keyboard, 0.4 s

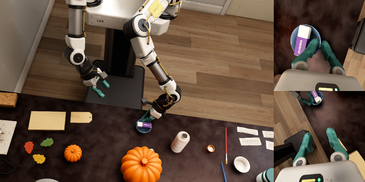R -7 929 604, 57 79 -21, -34 0 -94, 34. L 192 1100 569, -51 82 -26, 7 34 94, 5. Camera 1126, 12 83 55, 99 -14 0

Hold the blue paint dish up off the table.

R> d2 s1 L> r4 x5
